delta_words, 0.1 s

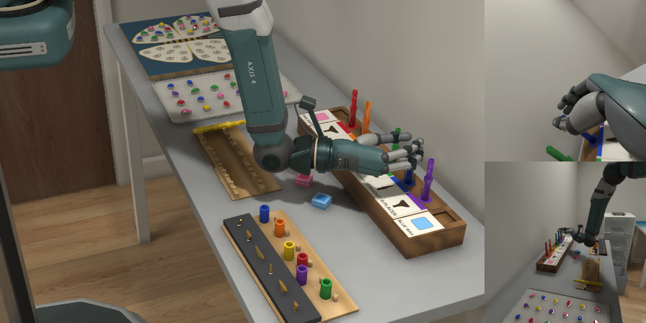R 287 612 994, 90 -6 44, 44 1 -90, 15, tips 15 32 124, 21 62 125, 5 62 125. Base. Camera 747, 0 55 84, 100 1 0

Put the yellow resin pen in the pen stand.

R left 43 up 7 near 4 tipaway 2 cw 1 tipleft 10t500500500i500500500m500500500
